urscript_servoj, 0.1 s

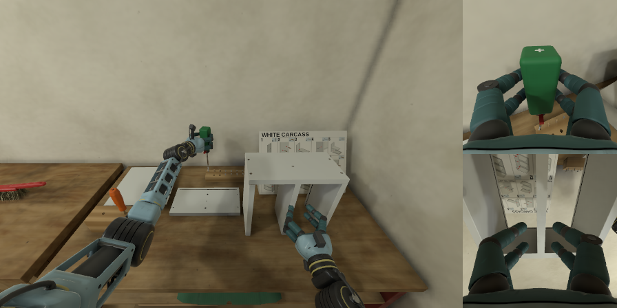R joints 3 28 -39 119 -45 -28 -24, 530 -58 187, 94 35 1, -35 94 -1, 38, tips 19 -27 131, 19 27 131, -19 27 131, -19 -27 131. L joints 46 20 -2 56 -135 27 -120, 791 373 238, 98 -6 -19, -6 -100 -2, 34, tips 20 24 130, 19 -26 130, -19 -25 130, -19 25 131. Torso joints 749. Base. Head 18 33. Camera 137 28 629, 79 27 -55, 32 -95 0
servoj([0.0567, 0.4882, -0.6833, 2.0727, -0.7924, -0.4931, -0.4225]) # right
rq_move(168) # right
set_thumb([0.019, -0.027, 0.131]) # right
set_index([0.019, 0.027, 0.131]) # right
set_middle([-0.019, 0.027, 0.131]) # right
set_ring([-0.019, -0.027, 0.131]) # right
servoj([0.8049, 0.3411, -0.0273, 0.9743, -2.3648, 0.4690, -2.1017]) # left
rq_move(177) # left
set_thumb([0.020, 0.024, 0.130]) # left
set_index([0.019, -0.026, 0.130]) # left
set_middle([-0.019, -0.025, 0.130]) # left
set_ring([-0.019, 0.025, 0.131]) # left
set_torso([0.749])
set_base([0.000, 0.000, 0.0000])
set_head([0.3224, 0.5790])

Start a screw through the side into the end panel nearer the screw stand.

servoj([0.0587, 0.4879, -0.6842, 2.0718, -0.7905, -0.4941, -0.4235]) # right
rq_move(169) # right
set_thumb([0.019, -0.028, 0.131]) # right
set_middle([-0.019, 0.028, 0.131]) # right
set_ring([-0.019, -0.028, 0.131]) # right
servoj([0.8073, 0.3413, -0.0294, 0.9670, -2.3603, 0.4667, -2.1074]) # left
rq_move(211) # left
set_thumb([0.020, -0.017, 0.106]) # left
set_index([0.017, 0.030, 0.083]) # left
set_middle([-0.021, 0.030, 0.082]) # left
set_ring([-0.021, -0.030, 0.084]) # left
